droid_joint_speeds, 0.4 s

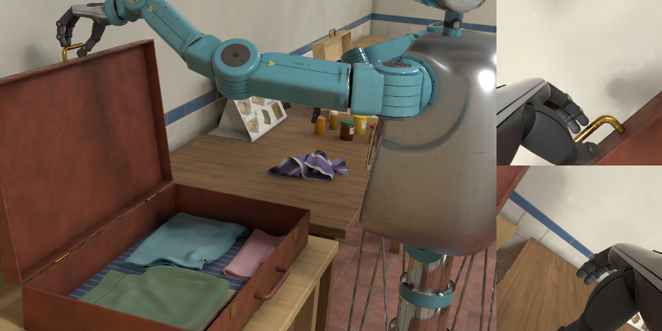R joints 95 57 -105 120 -149 61 -97, 521 -234 304, 25 0 -97, 97 0 25, 80, tips 15 -1 124, 21 94 126, 4 94 125. L joints 91 28 -49 43 32 -54 25, 757 387 523, 46 12 -88, -85 -22 -48, 25, tips 15 -27 124, 21 -67 126, 4 -67 125. Torso joints 431. Base. Camera -507 1485 830, 54 -77 -33, -81 -59 6

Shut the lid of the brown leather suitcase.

[0.00, 0.00, 0.00, 0.00, 0.00, 0.00, 0.00, 0.16, 0.000, 0.000, 0.000, 0.000, 0.000, 0.000, 0.000, 0.000, 0.000, 0.02, -0.03, 0.00, -0.08, 0.00, 0.04, -0.03, 0.90, 0.000, -0.021, 0.000, 0.000, 0.023, 0.000, 0.000, 0.022, 0.000, 0.000, 0.000, 0.000, 0.000]
